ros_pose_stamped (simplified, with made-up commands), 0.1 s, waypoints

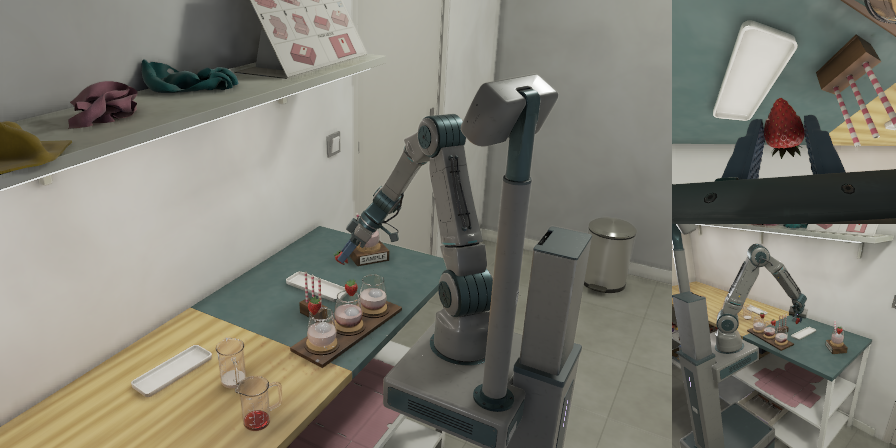R 513 -147 147, 48 35 -80, -46 88 10, 35. Base. Camera -399 1248 1015, 51 -76 -42, -84 -55 -2
pose: {position: {x: 0.5131, y: -0.1473, z: 0.1471}, orientation: {x: -0.211, y: 0.926, z: 0.122, w: 0.288}}
gripper: {position: 0.0345}
base: {forward: 0.0000, left: 0.0000, turn_left: 0.000}

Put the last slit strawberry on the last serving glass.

pose: {position: {x: 0.4493, y: -0.1413, z: 0.1671}, orientation: {x: -0.365, y: 0.821, z: 0.214, w: 0.384}}
gripper: {position: 0.0337}
base: {forward: 0.0000, left: 0.0000, turn_left: -0.001}
